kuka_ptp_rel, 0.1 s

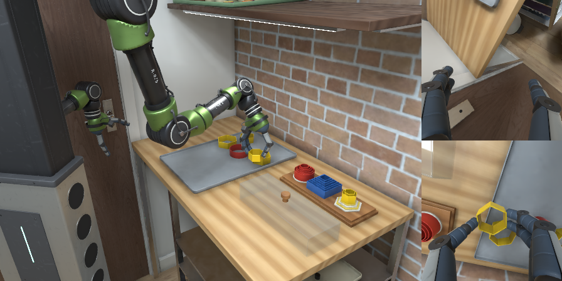R joints 30 8 93 -40 -95 -101, 430 -501 89, 0 1 -100, 41 91 1, 46, tips 0 -31 145, 12 32 147, -12 32 147. L joints -18 -8 112 4 -108 -3, 457 79 100, 53 -27 -80, -76 26 -60, 126, tips 0 75 145, 12 -74 147, -12 -74 147. Torso joints 769. Base. Camera -713 -603 682, 88 21 -43, 21 -98 -4

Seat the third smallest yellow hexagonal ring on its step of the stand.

R: PTP_REL {A1 3.10, A2 0.14, A3 0.24, A4 0.70, A5 2.11, A6 -3.02}
R: GRIP(31.1)
